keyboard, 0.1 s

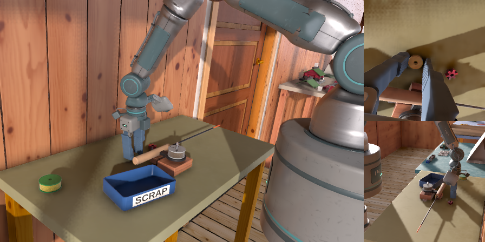R -106 453 957, 7 99 11, 49 -13 86, 36. Camera 466, 3 32 95, 99 -11 0

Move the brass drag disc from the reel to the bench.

> r1 w1 z4
